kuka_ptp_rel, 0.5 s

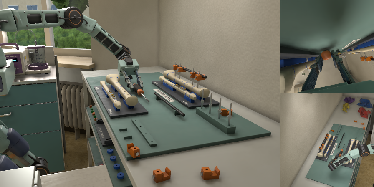R joints -28 81 -5 47 -49 93 -46, 613 35 41, -3 -91 -42, 100 -4 0, 32. Torso joints 349. Base. Camera 244 -1044 357, 32 90 -29, 94 -34 0

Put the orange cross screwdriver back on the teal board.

PTP_REL {A1 0.02, A2 0.83, A3 -0.01, A4 -0.77, A5 0.05, A6 -0.01, A7 0.06}
GRIP(0.4)
